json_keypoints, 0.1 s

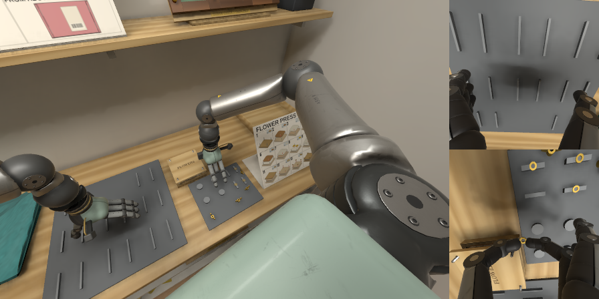R 512 -242 66, 0 0 -100, -99 13 0, 6, tips 0 -14 129, 23 86 141, 0 10 130, -23 90 139. L 491 184 106, 0 1 -100, 12 99 1, 126, tips 0 92 134, 23 -90 136, 0 -90 136, -23 -90 137. Base. Head -34 49. Camera 120 -44 695, 54 -37 -75, -56 -83 0
{"right": {"points": [511.5, -241.6, 186.4, 524.6, -243.4, 66.5, 498.8, -240.0, 66.4], "thumb": [0.0, -13.9, 128.8], "index": [23.0, 86.1, 140.9], "middle": [0.0, 9.7, 130.4], "ring": [-23.0, 89.9, 139.3]}, "left": {"points": [491.0, 183.2, 226.0, 499.3, 256.8, 106.6, 482.4, 111.7, 105.4], "thumb": [0.0, 91.6, 134.1], "index": [23.0, -89.9, 136.5], "middle": [0.0, -89.7, 136.4], "ring": [-23.0, -90.3, 136.5]}, "base": [0.0, 0.0, 0.000], "head": [-0.593, 0.850]}

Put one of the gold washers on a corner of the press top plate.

{"right": {"points": [549.5, -207.3, 192.4, 559.3, -209.7, 72.4, 539.9, -205.0, 72.4], "thumb": [0.0, -11.4, 127.4], "index": [23.0, 82.3, 142.9], "middle": [0.0, 3.9, 127.4], "ring": [-23.0, 88.9, 139.3]}, "left": {"points": [491.0, 183.1, 225.9, 499.3, 256.7, 106.6, 482.4, 111.6, 105.3], "thumb": [0.0, 91.7, 134.0], "index": [23.0, -89.4, 136.9], "middle": [0.0, -90.1, 136.6], "ring": [-23.0, -89.8, 136.1]}, "head": [-0.591, 0.850]}
